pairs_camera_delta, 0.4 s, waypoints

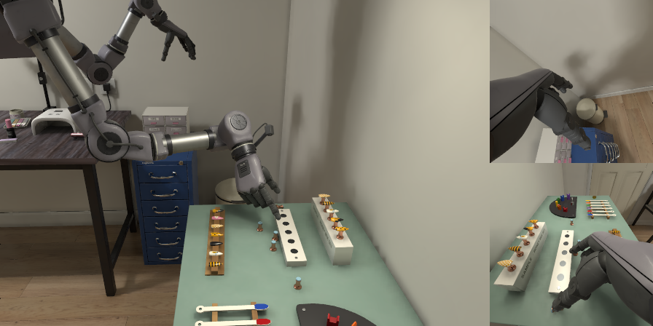R 77 102 916, 55 75 37, -15 53 -84, 67, tips 15 -11 123, 25 101 126, 5 43 74, -11 40 66, -27 38 59. L -253 -405 1375, -2 91 42, -87 19 -46, 96, tips 15 12 123, 26 -105 124, 5 -106 125, -16 -106 122, -40 -102 103. Base. Camera 1331, 2 -91 -42

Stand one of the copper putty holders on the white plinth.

R: position x=+2 y=-9 z=+1 rotation rx=+0.0 ry=-0.6 rz=-0.3 grip=-24 thumb thumb_x=+0 thumb_y=+20 thumb_z=-7 index index_x=-1 index_y=-10 index_z=+0 middle middle_x=+0 middle_y=+0 middle_z=+0 ring ring_x=+0 ring_y=+0 ring_z=+0 little little_x=+0 little_y=+0 little_z=+0 | L: position x=+0 y=+0 z=+0 | base forward=+0 left=+0 turn_left=+0.0
